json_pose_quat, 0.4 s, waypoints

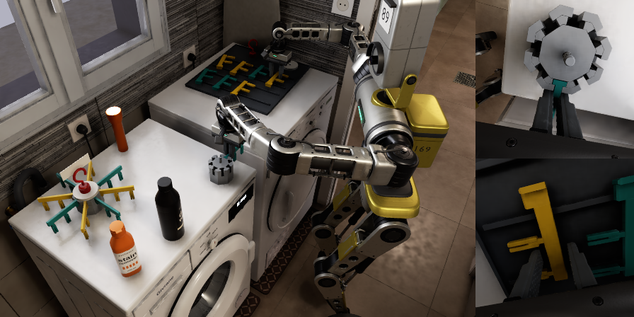R 367 -542 969, 0 0 -100, 90 -44 0, 33. L 516 7 981, 0 0 -100, 88 -48 0, 7. Base. Camera 401 1005 1915, 6 -72 -69, -100 -9 0
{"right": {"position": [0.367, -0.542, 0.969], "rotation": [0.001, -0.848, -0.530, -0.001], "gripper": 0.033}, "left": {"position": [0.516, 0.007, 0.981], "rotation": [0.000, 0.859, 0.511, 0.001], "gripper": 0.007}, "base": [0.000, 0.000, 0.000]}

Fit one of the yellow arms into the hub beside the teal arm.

{"right": {"position": [0.367, -0.542, 0.970], "rotation": [-0.004, -0.848, -0.530, -0.002], "gripper": 0.000}, "left": {"rotation": [0.002, 0.859, 0.512, 0.001], "gripper": 0.024}}
